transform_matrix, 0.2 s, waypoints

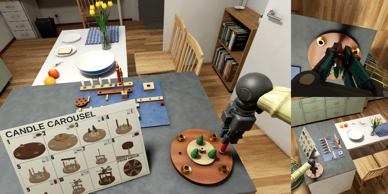R 512 -522 135, 1 0 -100, -100 9 -1, 14. Base. Camera 158 -214 698, 73 -3 -69, -8 -100 -4
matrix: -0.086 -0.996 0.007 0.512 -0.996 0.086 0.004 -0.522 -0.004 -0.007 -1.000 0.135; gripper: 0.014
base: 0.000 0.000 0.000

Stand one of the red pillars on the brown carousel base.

matrix: -0.085 -0.996 0.009 0.512 -0.996 0.085 0.004 -0.522 -0.005 -0.009 -1.000 0.134; gripper: 0.033
